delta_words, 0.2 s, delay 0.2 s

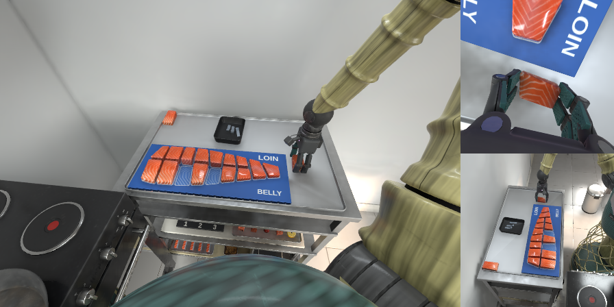R 270 572 501, 0 100 0, 8 0 100, 70. Base. Head -23 46. Camera 617, 0 72 69, 100 0 0

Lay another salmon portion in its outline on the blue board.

R left 74 up 42 near 14 tipaway 0 close 3 B500500500 E499500
